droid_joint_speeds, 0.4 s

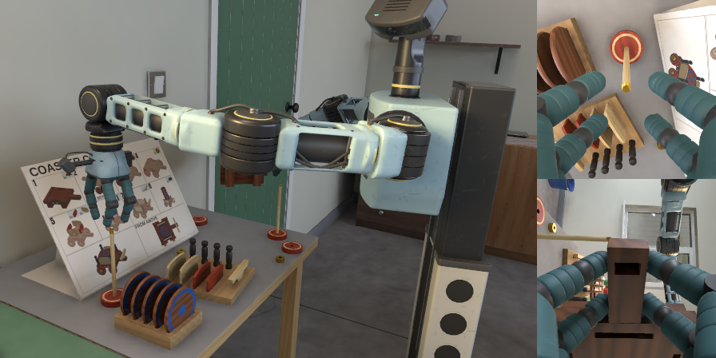R joints 81 65 -113 69 -2 107 55, 390 -284 184, -39 92 0, -5 -2 100, 19, tips 19 -17 129, 19 18 130, -19 17 130, -19 -19 130. L joints 94 33 -86 51 -91 96 -14, 614 292 195, 0 0 -100, 85 -53 0, 30, tips 19 23 131, 19 -23 131, -19 -23 131, -19 23 131. Torso joints 679. Base. Camera 157 1051 533, 17 -94 -28, -98 -20 5

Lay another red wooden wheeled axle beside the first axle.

[-0.01, -0.01, 0.00, -0.02, 0.01, 0.01, 0.00, 0.96, 0.000, 0.000, 0.000, 0.000, 0.000, 0.000, 0.000, 0.000, 0.000, 0.000, 0.000, 0.000, -0.17, 0.10, -0.03, 0.32, -0.03, -0.17, 0.21, 0.73, 0.000, 0.000, 0.000, 0.000, 0.000, 0.000, 0.000, 0.000, 0.000, 0.000, 0.000, 0.000, 0.000, 0.000, 0.000, 0.000]
